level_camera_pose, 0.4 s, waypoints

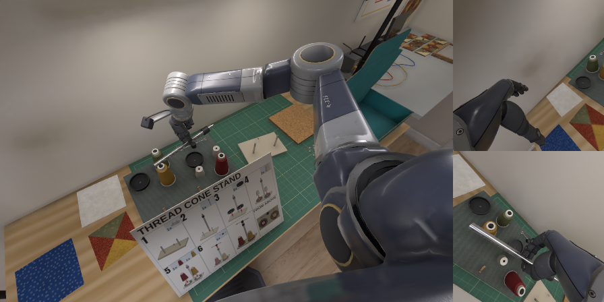R -133 528 421, 29 94 -19, -59 33 73, 9, tips 15 35 124, 24 59 125, 6 59 126, -10 43 56, -22 42 51. L -508 366 157, 0 100 0, 39 0 -92, 96, tips 15 12 123, 21 -106 124, 4 -106 125, -13 -107 122, -28 -104 102. Base. Head -23 54. Camera 736, 0 81 58, 100 0 0
R467632355529594481441533573009t500500500i500500500m500500500r500500500l500500500 L373591289500600500539500408096t500500500i500500500m500500500r500500500l500500500 B500500500 E500500

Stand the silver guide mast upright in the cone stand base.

R478618372548586515426530560000t501516495i498492497m499491496 E501500
